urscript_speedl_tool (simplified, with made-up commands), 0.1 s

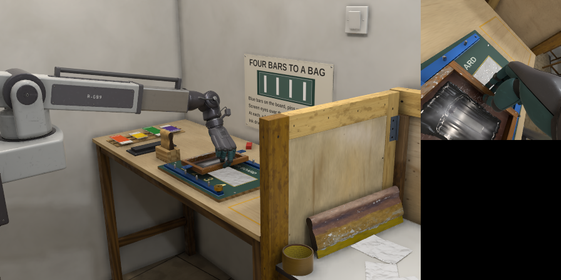R 28 590 1637, -12 98 18, 59 22 -78, 10, tips 15 34 122, 24 59 122, 5 58 123, -8 29 64, -17 31 57. Base. Camera 645, -1 29 96, 100 4 0

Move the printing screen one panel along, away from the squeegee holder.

speedl(in_tool([-0.005, -0.006, 0.035, -0.02, -0.10, -0.07]), a=5)
rq_move(255)
set_thumb([0.000, 0.000, 0.000])
set_index([0.000, 0.000, 0.000])
set_middle([0.000, 0.000, 0.000])
set_ring([0.000, 0.000, 0.000])
set_little([0.000, 0.000, 0.000])
set_base([0.000, 0.000, 0.00])
